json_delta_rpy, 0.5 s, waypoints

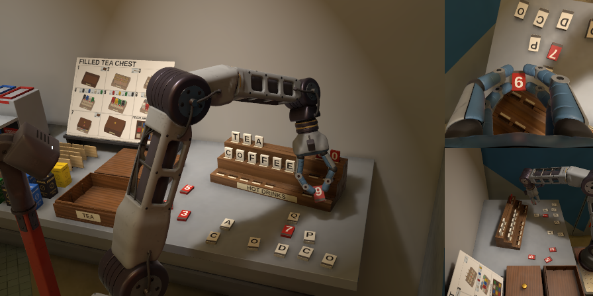R 695 -351 885, -28 -26 -92, -30 94 -17, 15, tips 18 -16 145, 18 15 146, -18 19 147, -18 -21 147. Base. Camera -333 -499 1510, 83 34 -44, 35 -94 -6

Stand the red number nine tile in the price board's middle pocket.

{"arm": {"position": {"x": 49.1, "y": 15.9, "z": 23.5}, "rotation": {"roll": 9.6, "pitch": -30.9, "yaw": -10.6}, "index": {"index_x": 0.0, "index_y": 0.1, "index_z": 0.0}, "middle": {"middle_x": 0.0, "middle_y": -5.2, "middle_z": -1.4}, "ring": {"ring_x": 0.0, "ring_y": 5.5, "ring_z": -1.5}}, "base": {"forward": 0.0, "left": 0.2, "turn_left": 0.0}}
